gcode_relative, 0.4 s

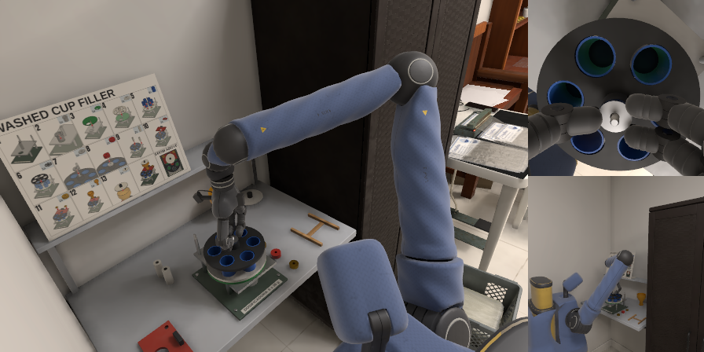R 546 -15 164, -3 3 -100, 68 -74 -4, 19, tips 0 -24 159, 15 17 160, -15 19 160. Base. Camera -143 290 838, 71 -45 -54, -58 -81 -10

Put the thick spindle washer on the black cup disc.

G91 G1 X0.0 Y0.1 Z-1.7 A0.0 B0.0 C0.0 S4.2
